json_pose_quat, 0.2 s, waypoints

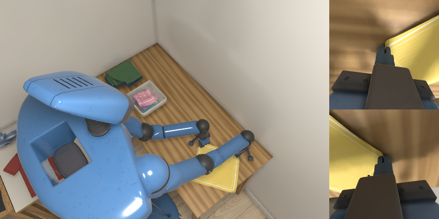R 637 -222 813, -7 1 -100, 99 -10 -7, 2. L 512 -45 813, 0 -6 -100, -13 -99 6, 2. Base. Camera -26 -515 2378, 28 44 -85, 80 -60 -5
{"right": {"position": [0.637, -0.222, 0.813], "rotation": [0.025, -0.741, -0.670, 0.023], "gripper": 0.002}, "left": {"position": [0.512, -0.045, 0.813], "rotation": [0.032, 0.997, -0.067, 0.001], "gripper": 0.002}, "base": [0.000, 0.000, 0.000]}

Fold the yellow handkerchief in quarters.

{"right": {"position": [0.634, -0.222, 0.812], "rotation": [0.025, -0.741, -0.670, 0.022], "gripper": 0.004}, "left": {"position": [0.512, -0.048, 0.811], "rotation": [0.030, 0.997, -0.067, -0.001], "gripper": 0.006}}
